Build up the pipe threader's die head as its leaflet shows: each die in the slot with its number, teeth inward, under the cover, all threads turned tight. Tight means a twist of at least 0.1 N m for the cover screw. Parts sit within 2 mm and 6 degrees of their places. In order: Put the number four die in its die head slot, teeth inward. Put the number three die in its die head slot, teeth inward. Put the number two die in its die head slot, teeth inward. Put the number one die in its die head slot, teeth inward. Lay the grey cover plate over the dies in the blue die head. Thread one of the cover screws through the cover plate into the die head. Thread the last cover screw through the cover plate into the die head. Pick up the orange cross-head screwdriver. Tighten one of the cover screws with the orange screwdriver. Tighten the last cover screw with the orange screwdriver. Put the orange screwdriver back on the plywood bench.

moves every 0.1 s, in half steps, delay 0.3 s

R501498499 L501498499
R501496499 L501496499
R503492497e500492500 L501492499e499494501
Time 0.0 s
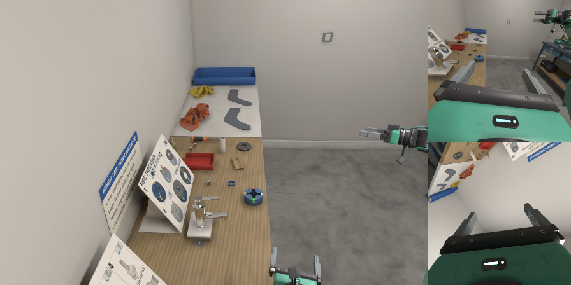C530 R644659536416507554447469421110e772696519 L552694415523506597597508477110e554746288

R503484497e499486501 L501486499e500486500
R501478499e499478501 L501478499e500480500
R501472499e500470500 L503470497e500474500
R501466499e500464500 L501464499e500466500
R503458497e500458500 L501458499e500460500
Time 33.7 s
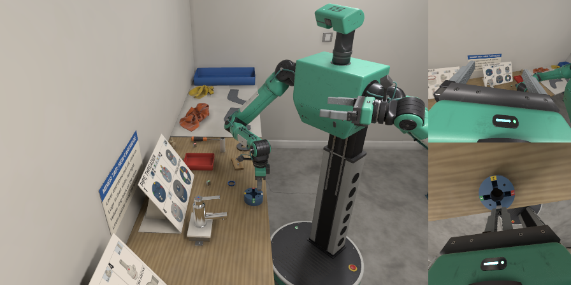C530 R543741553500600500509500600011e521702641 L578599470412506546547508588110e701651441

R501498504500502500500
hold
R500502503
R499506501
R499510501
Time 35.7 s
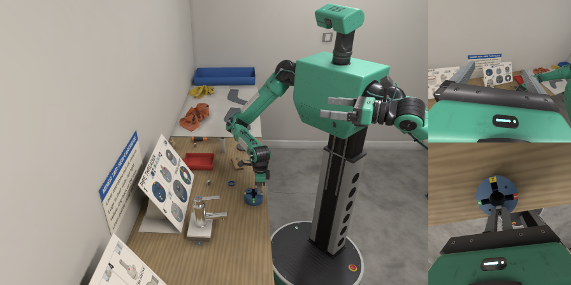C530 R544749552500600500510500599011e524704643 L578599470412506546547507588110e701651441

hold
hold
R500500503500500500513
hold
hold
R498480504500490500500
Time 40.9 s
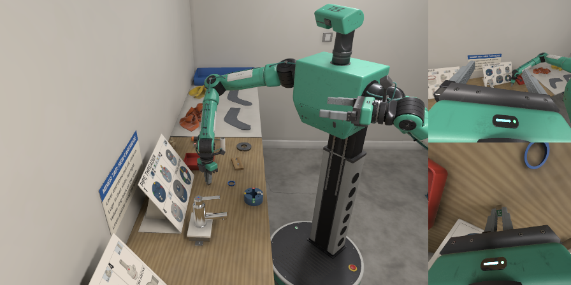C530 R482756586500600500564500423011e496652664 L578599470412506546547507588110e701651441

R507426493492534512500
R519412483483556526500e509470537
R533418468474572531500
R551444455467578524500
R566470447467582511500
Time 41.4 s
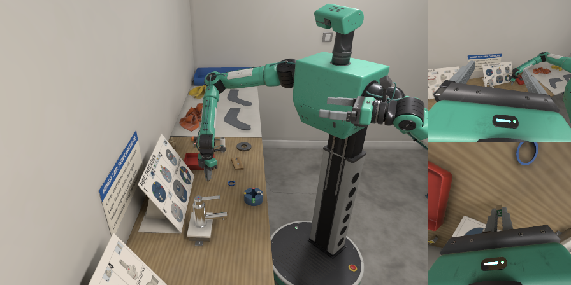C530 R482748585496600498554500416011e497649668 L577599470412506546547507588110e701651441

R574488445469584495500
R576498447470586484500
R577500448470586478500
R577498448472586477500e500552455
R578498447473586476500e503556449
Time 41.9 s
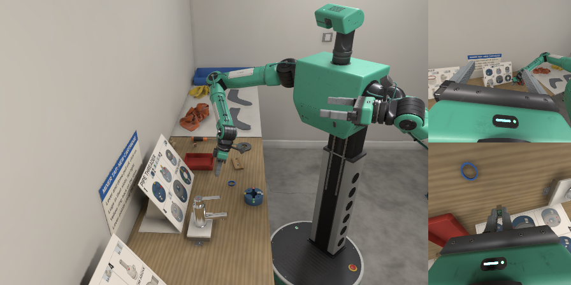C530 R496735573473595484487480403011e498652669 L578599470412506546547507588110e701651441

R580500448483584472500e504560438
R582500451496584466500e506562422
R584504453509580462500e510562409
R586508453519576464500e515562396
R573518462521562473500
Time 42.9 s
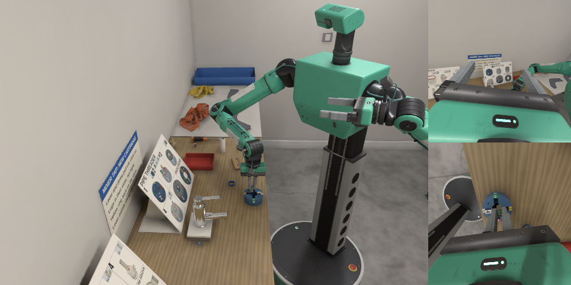C530 R535739547499600500400499505011e503682635 L578599469412506546547507588110e701651441

R500502503
hold
hold
hold
R501502501
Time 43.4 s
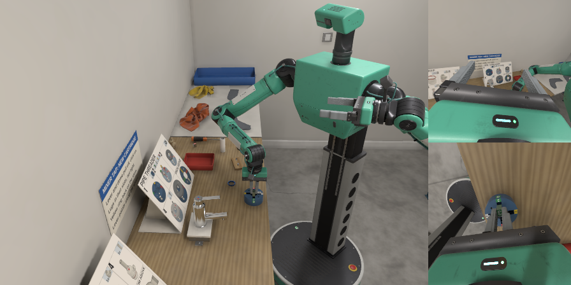C530 R536744547500600501401500510011e505685634 L578599470412506546547507588110e701651441

R500506500
R501508499
R500510500
R501510501
R500510503
R500508500
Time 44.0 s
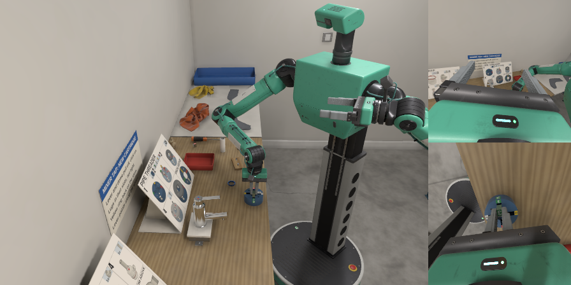C530 R536745546500600501400500510011e505685633 L578599470412506546547507588110e701651441

R500508500
R500506500
R501506501
R501506501
R501506501
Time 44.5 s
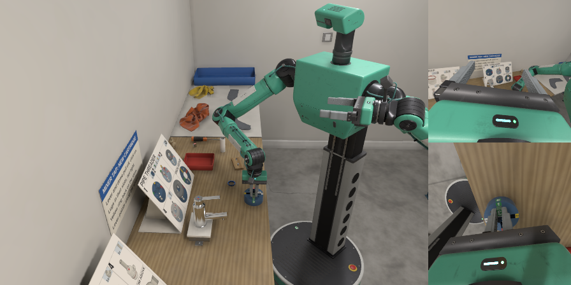C530 R536748546500600501400499510011e506686633 L578599470412506546547507588110e701651441

R501506501
R501506501
R501504501
hold
hold
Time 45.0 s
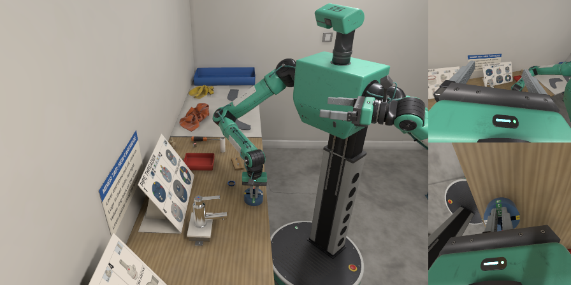C530 R536750546500600501400499510011e506687633 L578599470412506546547507588110e701651441

R501498501
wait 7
R501498501500500500513
hold
R500498503
R498480510
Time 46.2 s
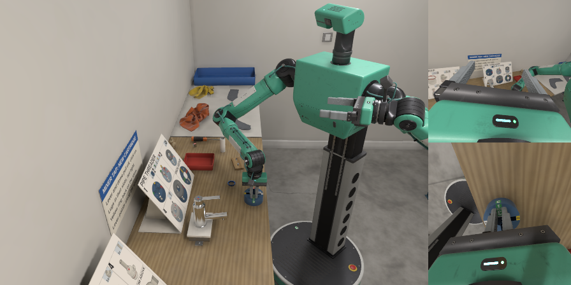C530 R536750546500600501400499510011e506687633 L578599470412506546547507588110e701651441

R494456521
R487448552499500499500
R478456589
R472468613
R470480620
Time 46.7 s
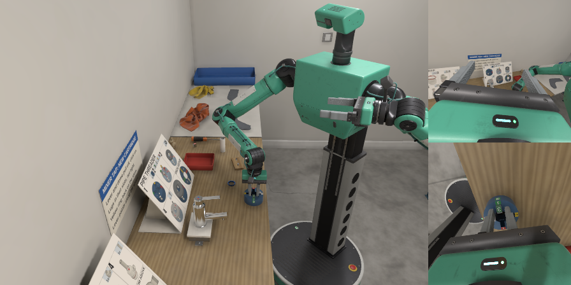C530 R536746547500600501400499510024e505685634 L578599470412506546547507588110e701651441

R471490622
R470494620
R468496621
R466498618
R459500616
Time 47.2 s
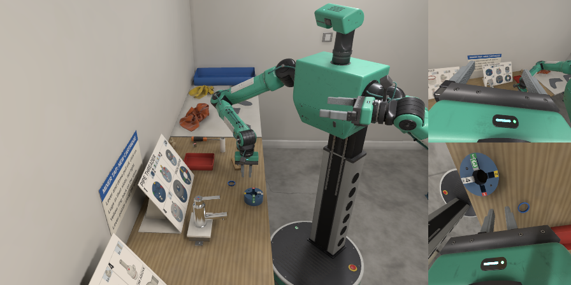C530 R529738575500600500400500510024e504673664 L578599470412506546547508588110e701651441

R449500614
R435500605
R423500594500498500500
R409498578499490501500
R395498566498480504506
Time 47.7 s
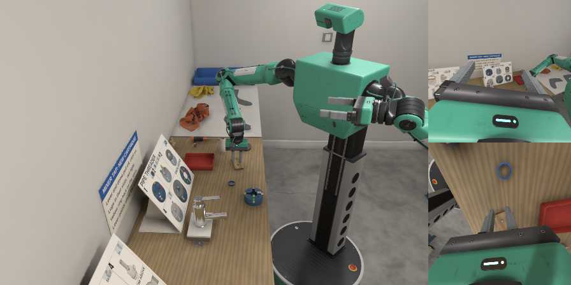C530 R518738606500600501400500510024e513650693 L578599470412506546547508588110e701651441

R388500546498472504500
R382500530498468504504
R376498514497464505500
R377498502497460505503
R378498495497460505500e471532464
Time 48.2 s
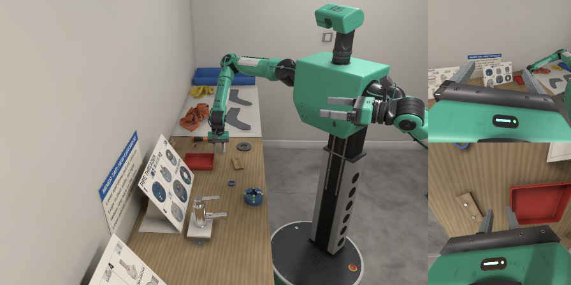C530 R493738626499600499400499497030e519636703 L578599470412506546547508588110e701651441

R376498492498460507500e466530458
R377500491499460508500e465536451
R377500491499462508500e466542447
R383504494500466506500e465542440
R390508496500470506500e463540434
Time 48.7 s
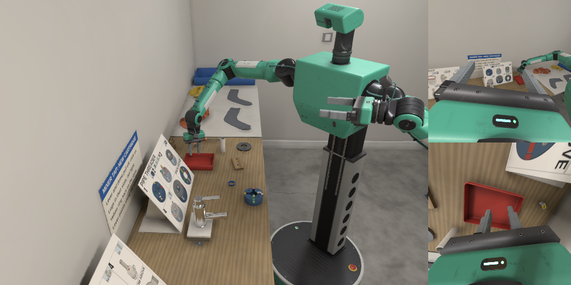C530 R460738627496600496407495463036e513642696 L577599470412507546547508588110e701651441

R415522498500476506500
R453540499500484506500
R482540500
R499526501
R503512500501500501500
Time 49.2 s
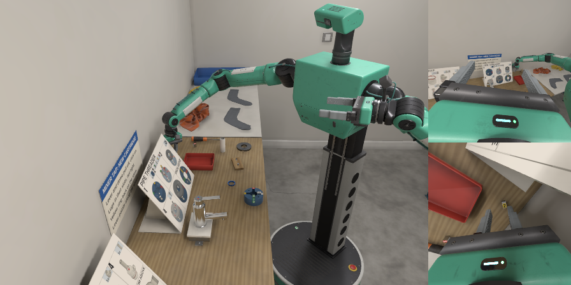C530 R430741626493600493422491438036e505652681 L577599470412507546547507588110e701651441

R503504500
hold
R503500500
hold
hold
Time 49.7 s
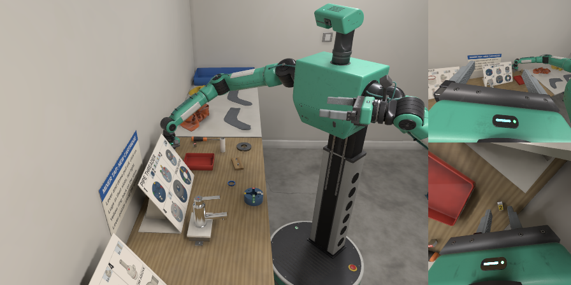C530 R427747626492599493425490435036e504656677 L578599470412507546547508588110e701651441

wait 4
R503496500
hold
hold
hold
R497518500500500500490
R493536498500502500500
R495538497
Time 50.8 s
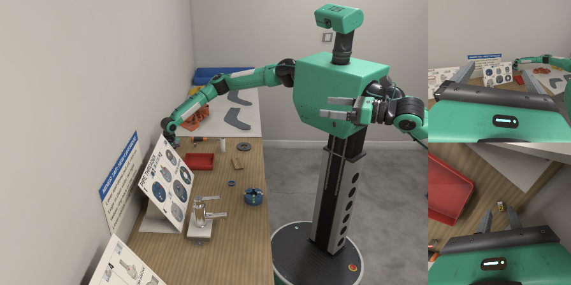C530 R428747626492599493425490435036e504656677 L577599470412507546547508588110e701651441

R497528500
R501516501
hold
R503498500
hold
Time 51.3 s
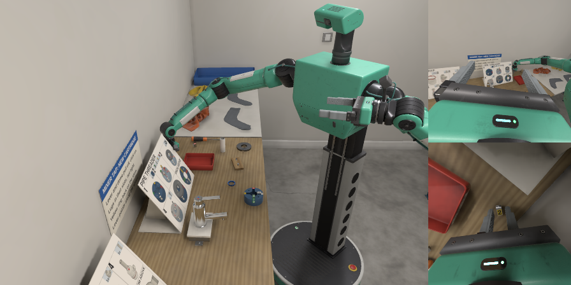C530 R426755626492599493424490436026e503660673 L577599470412507546547507588110e701651441

hold
hold
R503498500500500500474
hold
hold
hold
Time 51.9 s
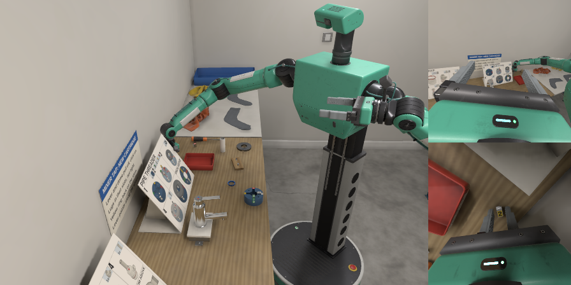C530 R426756626492599493424490436026e503661673 L577599470412507546547507588110e701651441

R504480502
R508448501
R518414500
R531390499
R541384495e511438549
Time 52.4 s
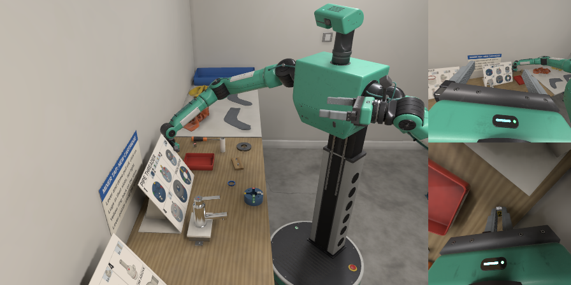C530 R427755626492599494424490436011e503660673 L577599470412507546547507588110e701651441

R549390486e514444543
R566418469
R587458444
R601488427
R605498423
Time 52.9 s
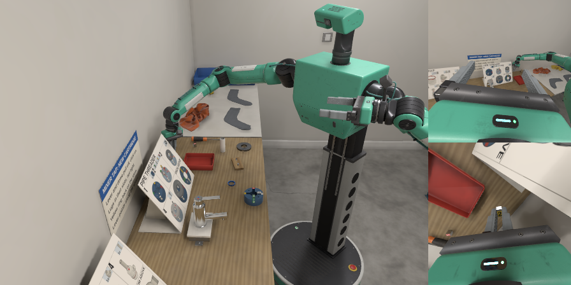C530 R435728624491599493424489436011e507646686 L578599470412506546547508588110e701651441

R608498423
R607498424
R604498424498496507500
R600498423497490524500
R597496422494482532500e487520474
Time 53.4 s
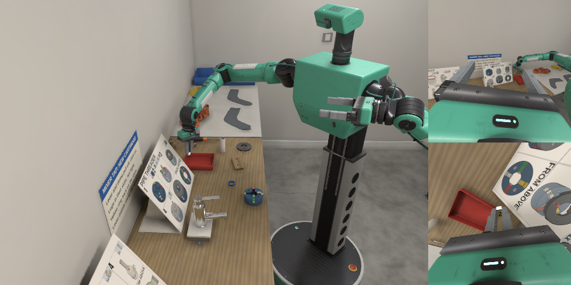C530 R460723606492599494424489436011e508645689 L577599470412506546547507588110e701651441

R601496421494472527500e484528464
R601496421496462517500
R604500421501458507500
R605500423503456503500
R605498423503456500500
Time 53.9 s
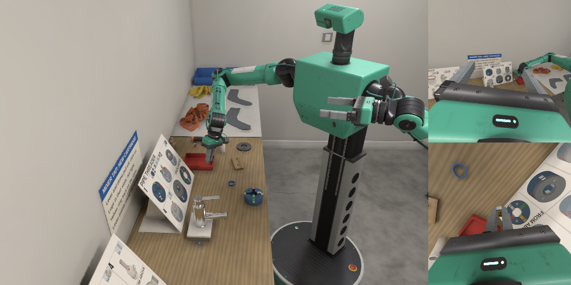C530 R486723585474596488436474427011e505651682 L578599470412506546547507588110e701651441

R605502423501456499500
R605512426501458499500
R597534438513464488500e486544397
R579562459534470470500
R552576478536478465500
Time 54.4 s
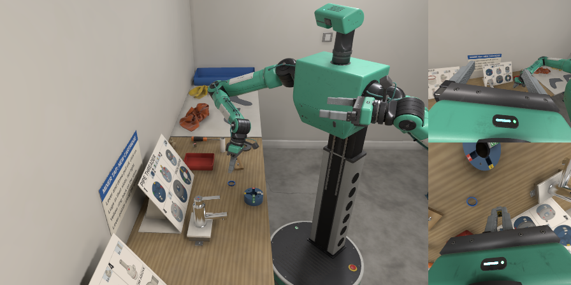C530 R513723563478595480470474408011e500664664 L578599470412506546547507588110e701651441

R525572492518490481500
R508556501
R502532506
R501514504
R500506503
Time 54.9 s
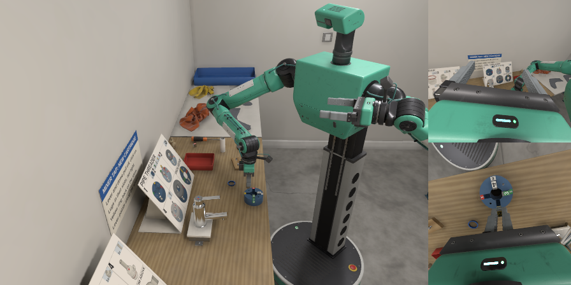C530 R531739552500600497490497401011e499674642 L577600469412506546547507588110e701651441

hold
hold
hold
hold
hold
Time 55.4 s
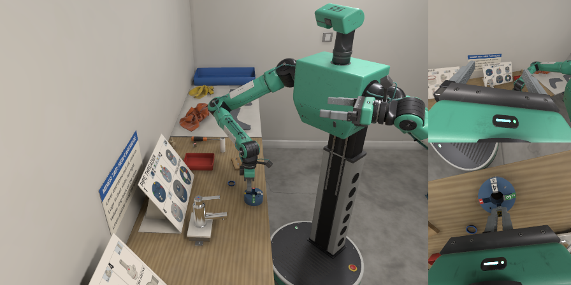C530 R531744553499600496490496401011e500676642 L578599470412506546547507588110e701651441

hold
R500500503
hold
R500500503
hold
hold
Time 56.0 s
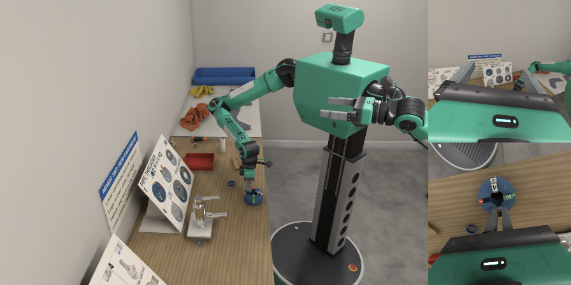C530 R531744553499600496490496401011e500676642 L578599470412506546547507588110e701651441

R500498503
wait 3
R501500501
R503506503
R504510504
R501510504
R500508503
R500508503
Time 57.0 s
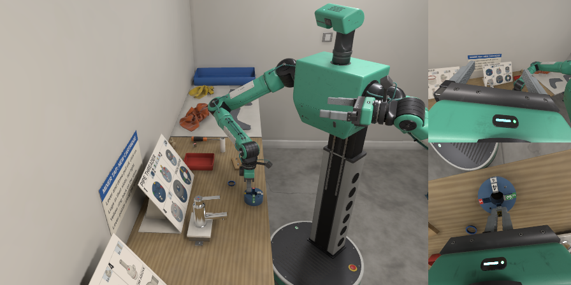C530 R531745553499600496490496401011e500676642 L578599470412506546547507588110e701651441

R500508503
R499506501
R497506503
R500506503
R500506503
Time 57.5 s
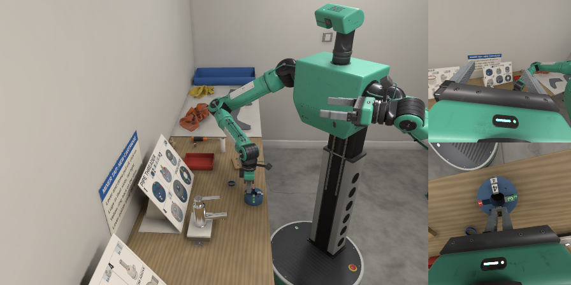C530 R531748553499600496490496401011e501677642 L578599470412506546547507588110e701651441

R500508503
R500506503
hold
R500500503
hold
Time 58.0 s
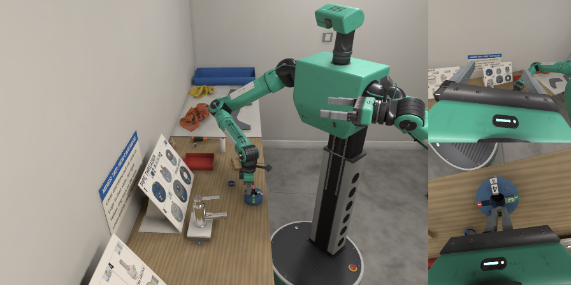C530 R531750553499600496490496401011e501678642 L578599470412506546547507588110e701651441

hold
R500500503500500500513
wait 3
R500488506500502500500
R496462511499506501500
R483444529493516507500
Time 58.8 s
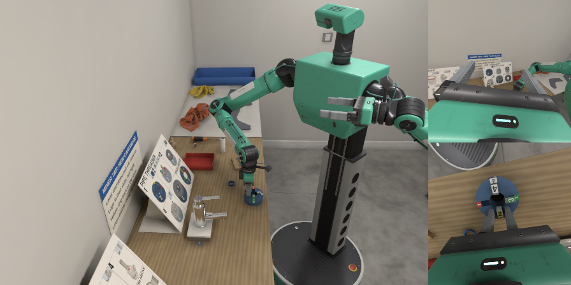C530 R531750553499600496490496401024e501678642 L578599470412506546547507588110e701651441

R459452560481530517500
R442470589476542524503
R435484605477548523500
R434494609482554516500
R435498608490558506500
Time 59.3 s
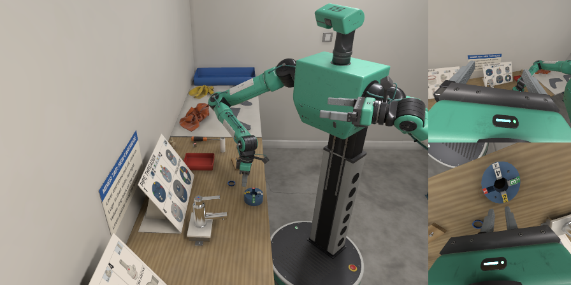C530 R525741562490599488475486404026e501673652 L578599469412506546547507588110e701651441

R437500609494560500504
R437500609496562498500
R439500612493564498500
R439500612493566498500
R441498611493568498504
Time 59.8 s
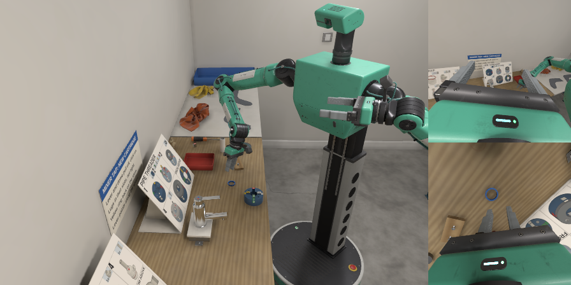C530 R507739591474596487433472431031e509660683 L578599470412506546547507588110e701651441

R441498608492568499500
R441500608490568501500
R439500610489568502500
R442498610489566502500
R441498611489564502500
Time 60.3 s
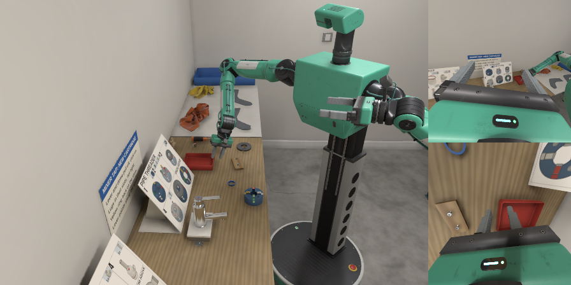C530 R491739620470595497406470485035e518642700 L578599470412506546547508588110e701651441

R441498608489562502500
R441498608490560504500
R442500610489560499500
R445500610487556488500
R450502606486550475500
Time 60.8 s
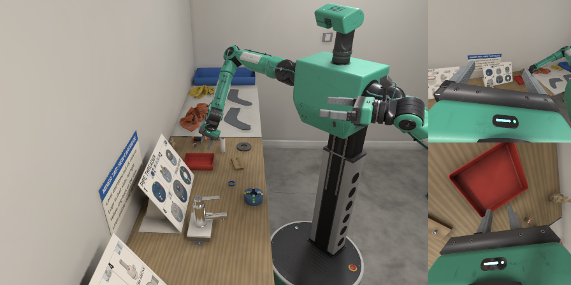C530 R475739650469595506416470544035e524627708 L578599470412506546547508588110e701651441

R456508598485544465500
R464518580484538464500
R477532550486528475500
R488540526492518488500
R498532510499508496500
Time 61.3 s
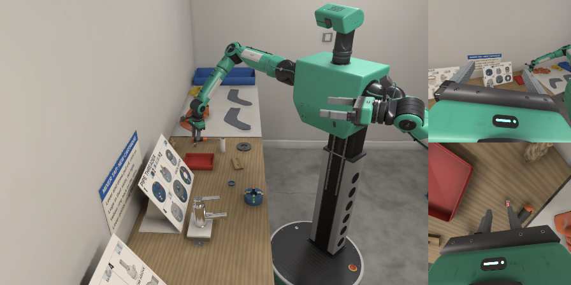C530 R461741678491599505442491581035e526622709 L578599470412506546547508588110e701651441

R503518500
R504506499
R503502500
R503500500
hold
